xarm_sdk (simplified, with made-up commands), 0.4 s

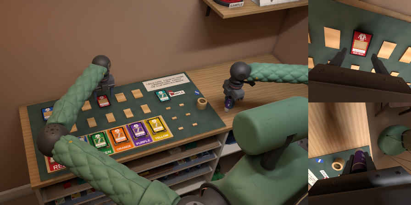R 496 -401 122, 0 0 -100, -98 22 0, 29. L 921 72 63, -1 0 -100, -22 -98 0, 74. Base. Camera -131 600 1163, 55 -46 -69, -58 -81 7
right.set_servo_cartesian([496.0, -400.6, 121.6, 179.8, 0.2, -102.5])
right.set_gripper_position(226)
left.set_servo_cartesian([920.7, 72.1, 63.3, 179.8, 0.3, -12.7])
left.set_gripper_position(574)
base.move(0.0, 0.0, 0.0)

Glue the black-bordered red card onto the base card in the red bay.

right.set_servo_cartesian([495.7, -400.0, 122.2, 179.9, 0.2, -102.5])
right.set_gripper_position(163)
left.set_servo_cartesian([935.2, 70.3, 46.1, 180.0, -0.2, -12.5])
